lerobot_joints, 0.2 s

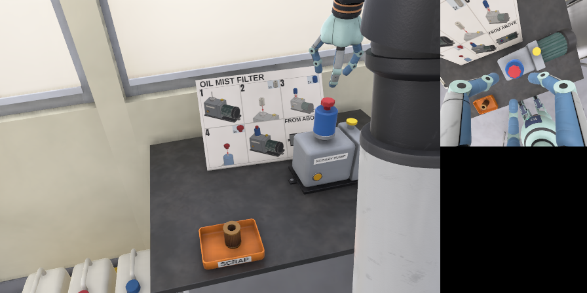R joints 14 11 76 3 72 136, 516 -118 1088, 18 -4 -98, -85 -50 -13, 58, tips 0 -37 146, 32 18 146, -32 18 146. Torso joints 164. Base. Camera -129 333 1408, 80 -18 -57, -28 -96 -8
{"j1.pos": 13.9, "j2.pos": 10.7, "j3.pos": 76.1, "j4.pos": 3.0, "j5.pos": 71.8, "j6.pos": 135.8, "grip.pos": 41, "thumb_x.pos": 0.0, "thumb_y.pos": -36.9, "thumb_z.pos": 146.3, "index_x.pos": 32.2, "index_y.pos": 18.4, "index_z.pos": 146.3, "middle_x.pos": -32.1, "middle_y.pos": 18.3, "middle_z.pos": 146.1, "t1.pos": 163.6, "forward.pos": 0.0, "left.pos": 0.0, "turn_left.pos": 0.0}

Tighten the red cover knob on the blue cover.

{"j1.pos": 14.1, "j2.pos": 5.0, "j3.pos": 81.8, "j4.pos": 3.3, "j5.pos": 65.4, "j6.pos": 130.4, "grip.pos": 41, "thumb_x.pos": 0.0, "thumb_y.pos": -37.7, "thumb_z.pos": 146.3, "index_x.pos": 32.3, "index_y.pos": 18.6, "index_z.pos": 146.3, "middle_x.pos": -31.4, "middle_y.pos": 18.7, "middle_z.pos": 145.8, "t1.pos": 163.6, "forward.pos": 0.0, "left.pos": 0.2, "turn_left.pos": 0.0}
